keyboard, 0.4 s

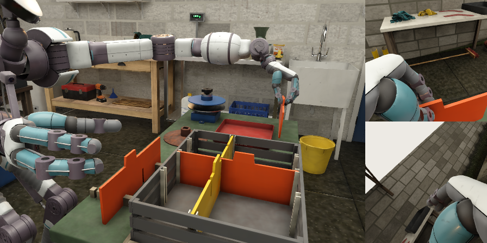R -115 160 377, 100 0 4, 4 -13 -99, 119, tips 21 -14 152, 30 130 154, 6 130 155. L 412 297 1110, -12 88 -45, -95 4 32, 0, tips 22 -48 153, 33 -69 154, 9 -68 154. Base. Camera 1232, 0 33 94, 100 -1 0

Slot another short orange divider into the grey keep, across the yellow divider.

L> r73 s1 x1
